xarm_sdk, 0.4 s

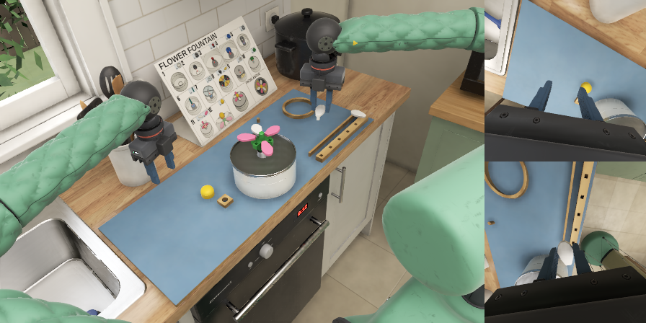R 701 -197 169, 0 0 -100, -74 -68 0, 29. L 686 280 160, -1 0 -100, 56 -83 0, 50. Camera -57 337 799, 70 -26 -67, -42 -90 -10
right.set_servo_cartesian([701.0, -197.4, 168.7, 179.9, -0.2, -47.5])
right.set_gripper_position(222)
left.set_servo_cartesian([685.6, 279.8, 160.1, -179.7, 0.2, 34.3])
left.set_gripper_position(388)

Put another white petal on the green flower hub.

right.set_servo_cartesian([671.1, -105.2, 198.4, 179.8, -0.3, -91.6])
right.set_gripper_position(0)
left.set_servo_cartesian([685.7, 280.4, 159.4, -179.7, 0.2, 34.3])
